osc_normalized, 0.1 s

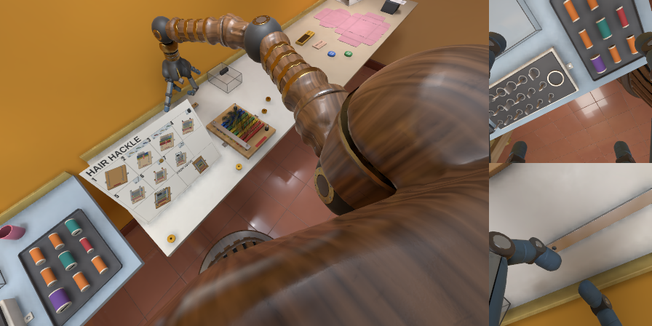R 884 -212 122, 1 1 -100, 84 54 1, 37, tips 0 -28 163, 146 0 158, 0 28 163, -146 0 157. L 414 622 335, 0 0 -100, 50 -87 0, 195, tips 0 110 179, 110 0 179, 0 -110 179, -110 0 179. Base. Camera 91 -34 766, 40 -27 -88, -56 -83 0

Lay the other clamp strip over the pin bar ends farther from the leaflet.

[-0.027, 0.108, -0.010, 0.000, 0.005, -0.108, 0.62, 0.000, 0.000, 0.000, 0.000, 0.000, 0.000, 0.000, 0.000, 0.000, 0.000, 0.000, 0.000, 0.000, 0.000, 0.000, 0.000, 0.000, 0.000, -1.00, 0.000, 0.000, 0.000, 0.000, 0.000, 0.000, 0.000, 0.000, 0.000, 0.000, 0.000, 0.000, 0.000, 0.000, 0.000]
